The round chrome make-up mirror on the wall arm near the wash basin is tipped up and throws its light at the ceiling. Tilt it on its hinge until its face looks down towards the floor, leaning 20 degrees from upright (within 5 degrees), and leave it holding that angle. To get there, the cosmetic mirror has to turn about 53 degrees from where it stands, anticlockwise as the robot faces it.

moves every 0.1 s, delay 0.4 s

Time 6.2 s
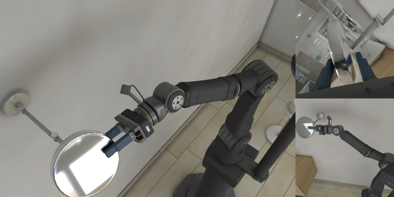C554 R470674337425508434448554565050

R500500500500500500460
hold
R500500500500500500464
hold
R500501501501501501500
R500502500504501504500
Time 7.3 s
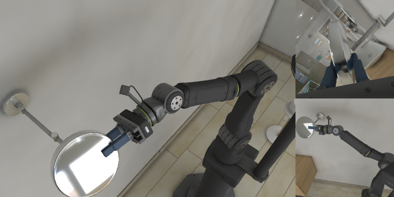C554 R470674337425505434445551566032

R500506501516502515500
R500506501516502514500
R500506502516502514500
R499506502516502515500
R499506503516502515500
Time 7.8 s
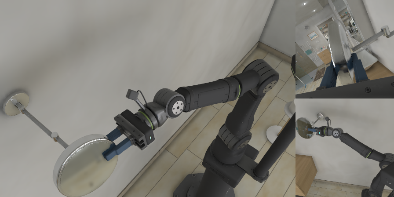C554 R471676336424500435436518575032

R499506503515502514500
R499505504513502512500
R498505504511502510500
R498504504507502506500
hold
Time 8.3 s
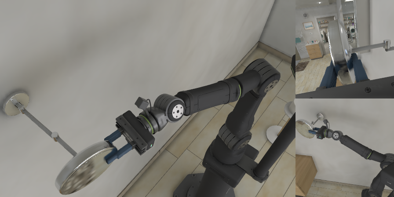C554 R471678336425496434436481575032

R498502503
hold
R500500500500500500500
hold
hold
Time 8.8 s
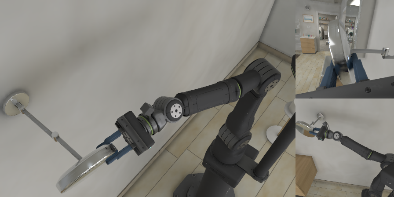C554 R471679336425494434439466572032

hold
R500500500500500500514
hold
hold
hold
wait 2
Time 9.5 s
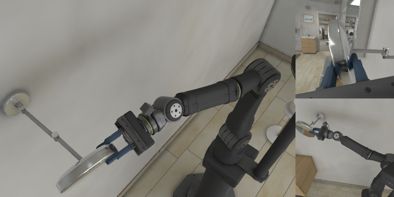C554 R471679336426494433439466572032

R501500502500501500534
R509501510502502501500
R520503520502502501540
R531503529501501500530
R539503534
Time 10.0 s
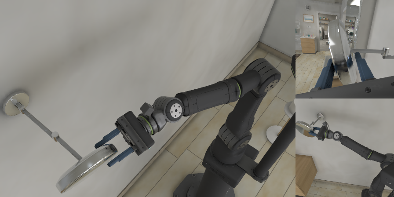C554 R471679337425494434439466572066

R540502535
R536503531
R522503519
R508501507
hold
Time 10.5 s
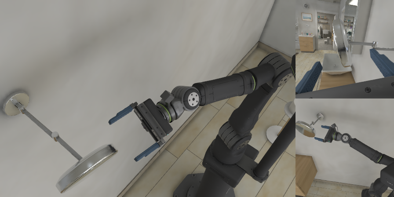C554 R488681352424495435441464572110

hold
hold
hold
hold
hold
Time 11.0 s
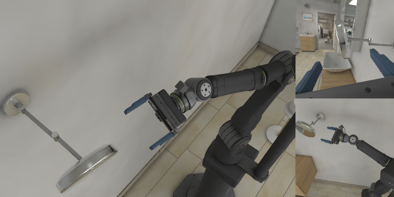C554 R494681356424495435441464572110

hold
hold
hold
hold
hold
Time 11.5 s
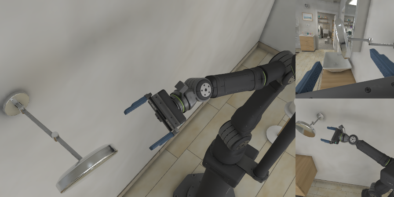C554 R494681356424495435441464572110

hold
hold
hold
hold
hold
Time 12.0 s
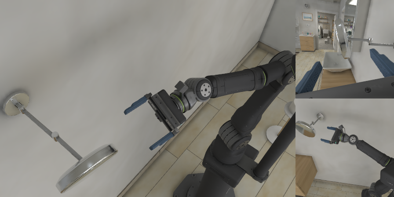C554 R494681356424495435441464572110

done
